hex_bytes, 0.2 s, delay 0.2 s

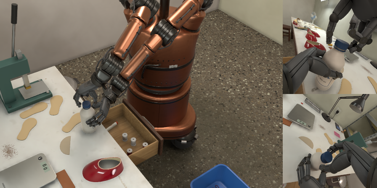R -201 942 988, -1 100 -4, -100 -1 -1, 46, tips 13 10 104, 19 68 105, 5 68 105, -8 34 54. L -205 1011 985, -88 33 -35, -37 0 93, 55, tips 14 -3 106, 17 -72 108, 3 -70 106, -10 -72 102. Camera 1215, 2 67 75, 100 -2 0

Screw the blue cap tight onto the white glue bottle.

7F68068058287DE3406F880080080080080080080080080080080080080080080080080080080B800800800800800800800800800800800800
